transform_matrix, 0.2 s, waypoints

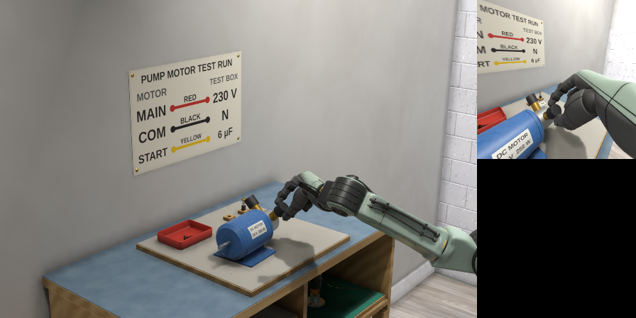R 626 16 122, 69 -13 -71, 18 -92 35, 1, tips 4 42 148, 34 70 150, 8 53 90, -13 48 81. Base. Camera 38 1484 751, 42 -86 -30, -90 -44 0
matrix: 0.696 0.184 0.694 0.626 0.371 -0.920 -0.128 0.016 0.614 0.347 -0.709 0.122; gripper: 0.001; thumb: 0.004 0.042 0.148; index: 0.034 0.070 0.150; middle: 0.008 0.053 0.090; ring: -0.013 0.048 0.081
base: 0.000 0.000 0.000

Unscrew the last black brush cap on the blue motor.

matrix: 0.697 0.184 0.693 0.626 0.371 -0.920 -0.129 0.015 0.613 0.347 -0.709 0.121; thumb: 0.000 0.041 0.149; index: 0.039 0.071 0.150; middle: 0.007 0.053 0.090
